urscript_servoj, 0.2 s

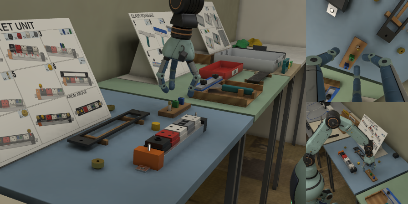R joints 23 21 109 8 36 -29, 431 -182 880, 9 -2 -100, 100 1 9, 52, tips 0 -56 147, 19 12 147, -20 11 146. Torso joints 220. Base. Camera -12 868 1145, 42 -87 -26, -89 -45 6
servoj([0.3952, 0.3702, 1.8950, 0.1470, 0.6264, -0.5098])
rq_move(163)
set_thumb([0.000, -0.056, 0.147])
set_index([0.019, 0.012, 0.147])
set_middle([-0.020, 0.011, 0.146])
set_torso([0.220])
set_base([0.000, 0.000, 0.0000])

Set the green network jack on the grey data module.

servoj([0.4252, 0.4706, 1.7481, 0.0950, 0.7621, -0.4962])
set_middle([-0.020, 0.011, 0.147])
